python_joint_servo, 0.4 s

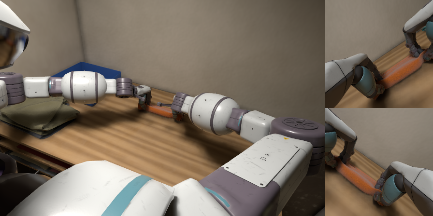R joints 100 35 -104 92 29 -45 81, 859 -65 41, 25 8 -97, 95 15 26, 8, tips 22 39 154, 30 68 155, 6 67 155. L joints 84 40 -81 94 25 -54 67, 858 118 41, 26 -5 -96, -96 8 -27, 9, tips 22 -38 154, 29 -68 154, 5 -67 155. Torso joints 517. Base. Camera 19 -249 683, 77 24 -58, 36 -93 9
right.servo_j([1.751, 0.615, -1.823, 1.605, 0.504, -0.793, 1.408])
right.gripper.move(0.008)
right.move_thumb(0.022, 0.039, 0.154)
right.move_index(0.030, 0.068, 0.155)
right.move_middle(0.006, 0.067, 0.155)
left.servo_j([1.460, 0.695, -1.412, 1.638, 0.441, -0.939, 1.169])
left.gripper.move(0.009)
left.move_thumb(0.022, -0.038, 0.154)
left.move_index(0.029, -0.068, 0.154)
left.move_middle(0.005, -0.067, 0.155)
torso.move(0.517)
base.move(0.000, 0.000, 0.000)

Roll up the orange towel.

right.servo_j([1.805, 0.602, -1.855, 1.592, 0.623, -0.794, 1.352])
right.gripper.move(0.000)
right.move_thumb(0.022, 0.053, 0.150)
right.move_index(0.029, 0.061, 0.152)
right.move_middle(0.006, 0.063, 0.153)
left.servo_j([1.500, 0.692, -1.417, 1.628, 0.543, -0.963, 1.120])
left.gripper.move(0.000)
left.move_thumb(0.022, -0.052, 0.150)
left.move_index(0.029, -0.061, 0.152)
left.move_middle(0.006, -0.061, 0.152)
torso.move(0.516)
